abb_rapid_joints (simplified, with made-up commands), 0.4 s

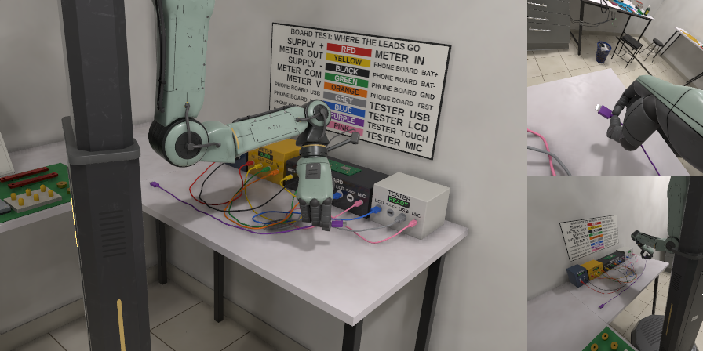R joints -10 -12 109 -29 -110 129, 368 -57 76, 20 2 -98, -53 -84 -13, 0, tips 22 45 129, 25 63 131, 9 53 78, -13 50 70. Torso joints 801. Base. Camera -195 -1003 643, 36 85 -38, 93 -38 3
MoveAbsJ [-10.3,-11.9,108.9,-28.8,-110.3,129.5], v10, fine, tool0;
g_MoveTo 0.0;
Set_thumb [22.3,44.5,129.0];
Set_index [25.3,62.6,130.8];
Set_middle [8.5,53.2,78.4];
Set_ring [-13.3,50.1,69.9];
Set_torso [800.7];
Set_base [0.0,0.0,0.0];

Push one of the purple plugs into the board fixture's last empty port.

MoveAbsJ [-23.8,-8.0,105.6,-34.9,-107.2,122.4], v300, fine, tool0;
g_MoveTo 0.2;
Set_thumb [23.4,52.1,125.0];
Set_index [26.3,55.1,126.8];
Set_middle [8.5,54.2,76.5];
Set_ring [-13.3,51.1,67.9];
Set_base [0.1,0.0,0.0];
